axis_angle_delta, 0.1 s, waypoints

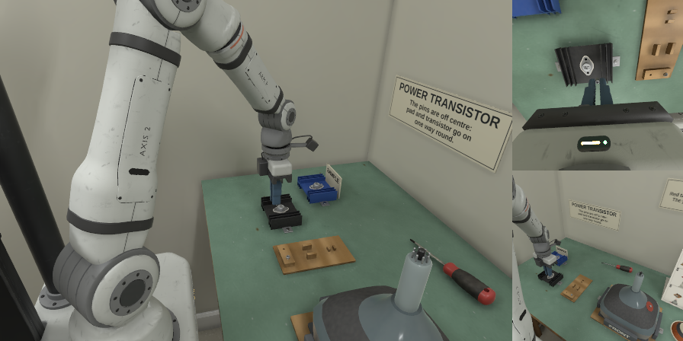R 403 277 834, -1 -1 -100, -3 -100 1, 8. Camera 189 -386 1285, 21 86 -47, 97 -24 -1

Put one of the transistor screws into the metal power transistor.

position: 0.3 2.0 -1.8; rotation: 0.86 0.21 -0.47 0.4; gripper: 0.6
